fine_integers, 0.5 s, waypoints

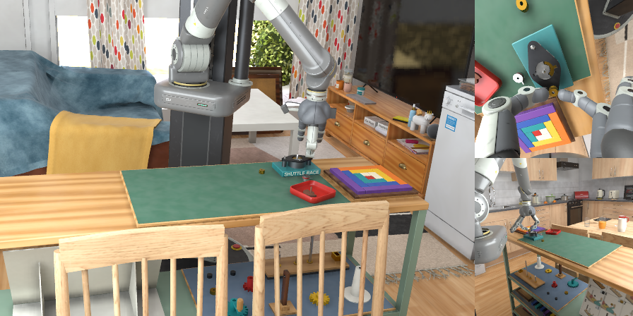R 266 511 906, 0 -1 -100, -98 -18 0, 15, tips 0 -21 158, 30 122 159, 0 17 160, -30 122 159. Base. Camera 1933 750 1494, -90 -26 -35, -29 95 6
26624,51088,90640,24115,-20080,58,1488,0,-2072,15792,3034,12204,15941,0,1747,15969,-3034,12223,15921,0,0,0

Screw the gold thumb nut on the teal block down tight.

26663,51108,90614,28133,-13959,50,0,0,-1572,15792,3034,12487,15665,0,1347,15969,-3034,12512,15633,4,2,-4
